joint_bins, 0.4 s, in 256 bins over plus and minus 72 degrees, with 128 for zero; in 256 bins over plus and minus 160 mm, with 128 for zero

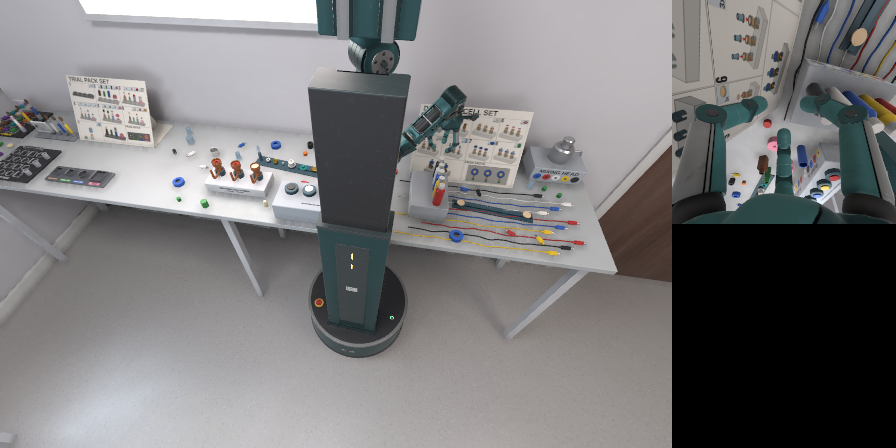R joints 56 6 125 26 -98 150, 311 -255 185, 0 1 -100, -97 25 0, 44, tips 0 -31 152, 26 15 153, -26 15 152. Torso joints 835. Base. Camera -757 -111 986, 60 17 -79, 23 -97 -3

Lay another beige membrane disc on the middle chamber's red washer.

149 145 107 121 135 135 77 128 128 128 128 128 128 128 128 128 128 128 128 128
